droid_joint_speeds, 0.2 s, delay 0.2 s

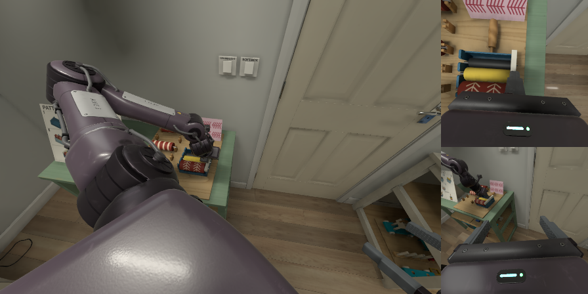R joints 7 55 7 136 -64 11 -110, 406 -94 344, 31 85 -42, 94 -35 -2, 110. L joints 33 100 -67 126 -44 -38 -31, 352 460 103, 34 33 -88, 65 -76 -3, 0. Torso joints 742. Base. Camera 102 62 691, 42 52 -75, 78 -63 0

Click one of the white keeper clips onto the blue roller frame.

[0.00, 0.00, 0.00, 0.00, 0.00, 0.00, 0.00, 0.00, -0.06, -0.01, -0.06, -0.07, 0.19, 0.06, -0.10, 1.00, 0.000, 0.000, 0.000, 0.00]
